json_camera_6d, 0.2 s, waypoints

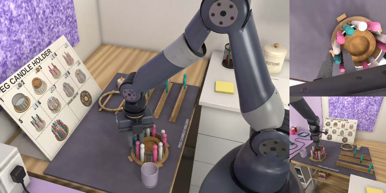R -31 150 953, 0 79 61, 97 -14 18, 24. Base. Camera 1567, -1 -80 -60
{"arm": {"position": [-0.031, 0.150, 0.953], "rotation": [-0.231, -0.594, 0.770, 0.973, -0.138, 0.185], "gripper": 0.024}, "base": [0.000, 0.000, 0.000]}

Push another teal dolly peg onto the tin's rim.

{"arm": {"position": [-0.031, 0.149, 0.953], "rotation": [-0.231, -0.593, 0.771, 0.973, -0.141, 0.183], "gripper": 0.026}, "base": [0.001, 0.000, 0.000]}
